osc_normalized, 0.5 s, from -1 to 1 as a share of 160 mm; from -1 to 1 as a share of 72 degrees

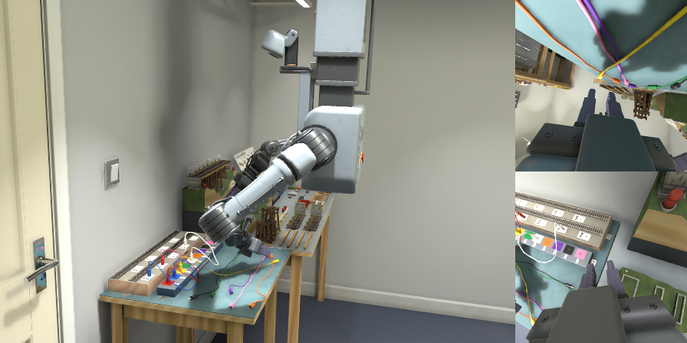R 472 -331 194, 56 32 -76, 50 -87 0, 22. L 249 -88 64, -41 -74 -53, 87 -49 0, 22. Base. Camera -160 1652 735, 24 -95 -20, -97 -25 3

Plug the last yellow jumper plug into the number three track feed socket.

[0.000, 0.000, 0.000, 0.000, 0.000, 0.000, 0.52, -0.039, -0.065, -0.020, 0.000, 0.000, 0.004, 0.52, 0.000, 0.000, 0.000]
